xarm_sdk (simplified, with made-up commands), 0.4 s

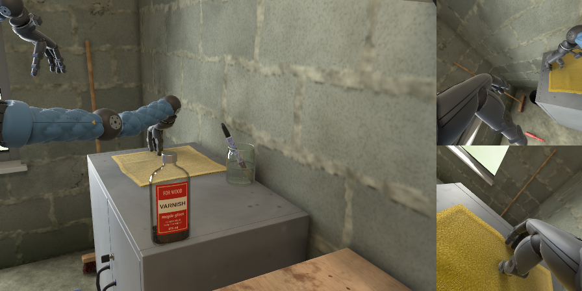R 721 -324 19, 2 2 -100, 67 74 3, 38, tips 16 19 124, 26 73 125, 6 73 125, -15 73 121. L 495 -57 325, 0 0 -100, -100 0 0, 96, tips 17 13 122, 29 -106 123, 6 -107 125, -18 -107 121. Camera -504 -958 448, 91 29 -29, 31 -95 2
right.set_servo_cartesian([721.2, -323.6, 18.7, 178.3, 0.1, 138.0])
right.set_gripper_position(335)
right.move_thumb(16.4, 18.6, 123.7)
right.move_index(25.9, 72.8, 124.7)
right.move_middle(5.6, 73.0, 124.7)
right.move_ring(-14.9, 72.7, 121.2)
left.set_servo_cartesian([495.3, -57.4, 324.6, 179.8, 0.1, -90.0])
left.set_gripper_position(850)
left.move_thumb(16.8, 12.6, 122.0)
left.move_index(29.1, -106.0, 123.5)
left.move_middle(5.6, -106.9, 124.6)
left.move_ring(-18.0, -107.0, 121.0)

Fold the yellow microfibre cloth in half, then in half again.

right.set_servo_cartesian([717.3, -327.6, 16.8, 178.2, -0.1, 138.0])
right.set_gripper_position(212)
right.move_thumb(16.8, 25.5, 123.8)
right.move_index(25.6, 64.8, 124.8)
right.move_middle(5.6, 64.8, 124.7)
right.move_ring(-13.5, 62.7, 121.3)
left.set_servo_cartesian([495.4, -57.6, 324.6, 179.9, 0.1, -90.0])
